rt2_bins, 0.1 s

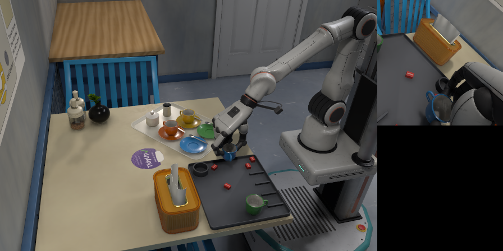R 523 110 813, 0 1 -100, 96 27 1, 28, tips 22 32 159, 23 101 160, 9 61 93, -14 58 82, -30 58 75. Base. Camera 951 1082 1655, -22 -79 -57, -97 25 3

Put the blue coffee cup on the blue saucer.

0 130 124 129 127 128 114 230 128 128 128 128 128 128 128 128 128 128 128 128 128 128 128 128 128 128
